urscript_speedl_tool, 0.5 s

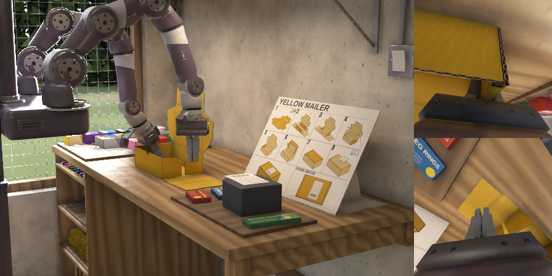R -43 377 1782, 2 100 -2, -98 2 17, 6. L -175 443 2088, 42 88 24, -49 0 87, 14. Base. Camera 1316, 0 17 98, 100 0 0

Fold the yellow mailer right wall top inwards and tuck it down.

speedl(in_tool([0.030, -0.039, 0.030, 0.03, 0.01, 0.60]), a=5) # right
rq_move(255) # right
speedl(in_tool([0.003, 0.001, 0.003, 0.00, 0.00, 0.00]), a=5) # left
rq_move(222) # left
set_base([0.000, 0.000, 0.000])
